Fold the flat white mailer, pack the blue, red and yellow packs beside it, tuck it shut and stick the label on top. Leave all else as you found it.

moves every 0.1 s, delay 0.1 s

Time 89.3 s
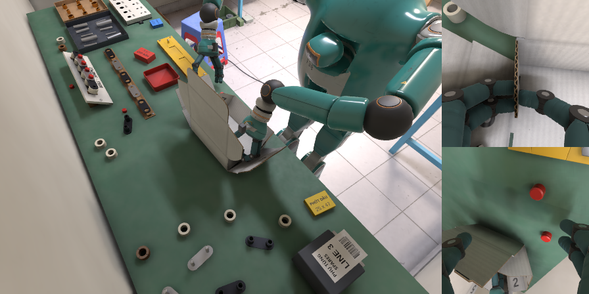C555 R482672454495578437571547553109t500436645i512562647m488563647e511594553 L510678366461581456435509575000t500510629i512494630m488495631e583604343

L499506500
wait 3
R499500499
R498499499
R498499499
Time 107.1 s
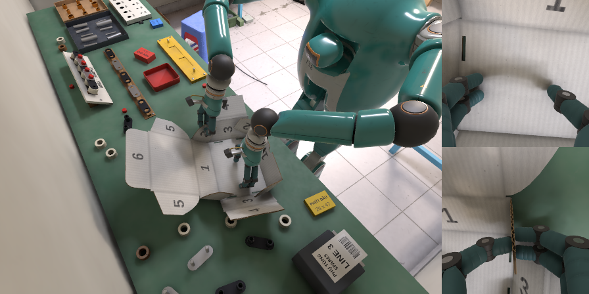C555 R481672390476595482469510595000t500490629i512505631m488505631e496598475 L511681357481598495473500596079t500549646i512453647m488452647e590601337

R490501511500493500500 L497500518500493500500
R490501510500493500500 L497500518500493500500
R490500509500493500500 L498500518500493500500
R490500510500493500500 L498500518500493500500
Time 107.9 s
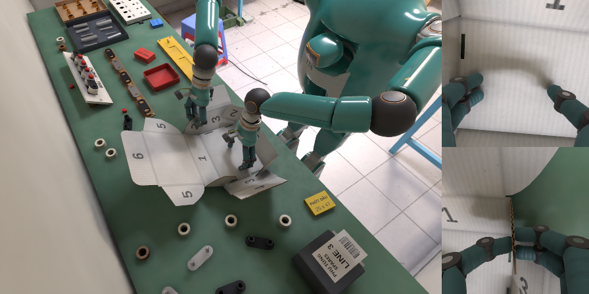C555 R472672399480595476450511586000t500490629i512505631m488505631e493599486 L509681372482598490453500588079t500549646i512453647m488452647e582601344

R491500509501494500500 L497500517500494500500
R492500508501494500500 L497500516500494500500
R495500505500495500500 L498500512501496500500
R497501503 L499500507501497500500
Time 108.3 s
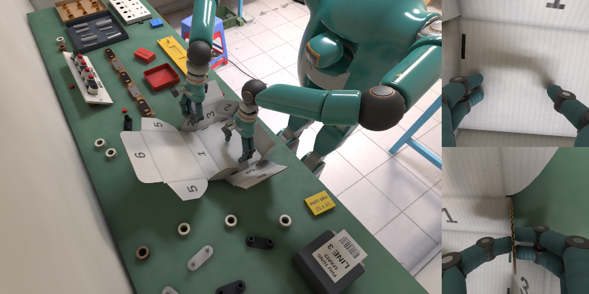C555 R469672402482595475443511581000t500490629i512505631m488505631e492599489 L508681379483598489446500584079t500549646i512453647m488452647e578601348

R498501502500499500500
R499500501 L500500501
hold
hold
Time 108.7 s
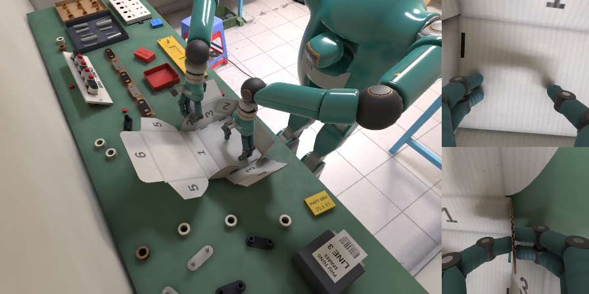C555 R468672402483595475442511581000t500490629i512505631m488505631e492599490 L508681380483598489445500584079t500549646i512453647m488452647e578601348

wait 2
L501499500
hold
L501499501
hold
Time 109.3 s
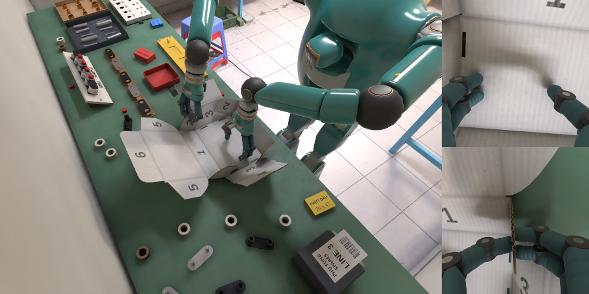C555 R468672402483595475442511581000t500490629i512505631m488505631e492599490 L508681380483598489445500584079t500549646i512453647m488452647e578601348

hold
hold
L500503499
L500508500
L500510500
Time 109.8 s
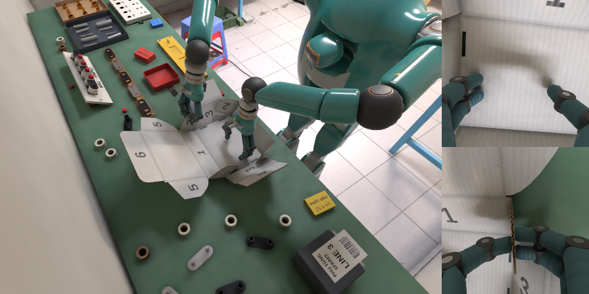C555 R468672402483595475442511581000t500490629i512505631m488505631e492599490 L508681380483598489445500584079t500549646i512453647m488452646e578602348

L500511500
L501511500
L501511499501500500500m500502502
hold
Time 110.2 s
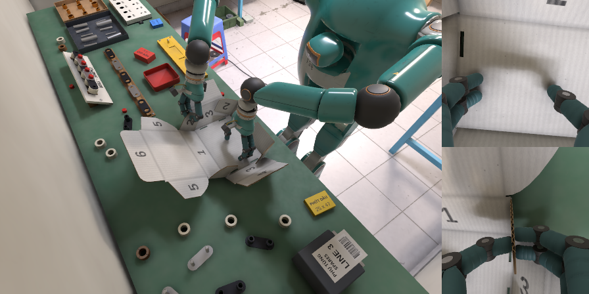C555 R468672402482595475442511581000t500490629i512505631m488505631e492599490 L508682380484598488445502584080t500549646i512453647m488450645e577602349

hold
R503500495505505503500 Lm500503503
R506499490510509506500 L501512499
R507500489511509507500 L502513499
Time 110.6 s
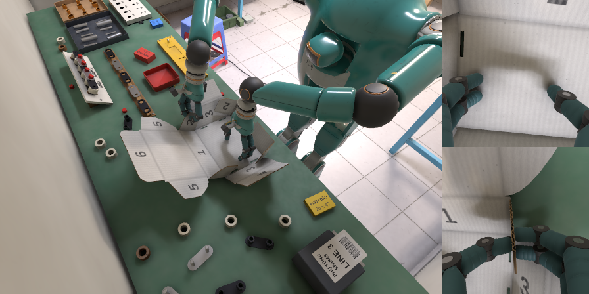C555 R469672401478596480446505584000t500490629i512505630m488505631e493598484 L508682380484598487445503584080t500549646i512453647m488450645e576602350

R508500491510506508500
R510500496505503509500 Lm500504504
R512501501500501509500e501491499 Lt500501500
R515503505497499509500 Lm500505504
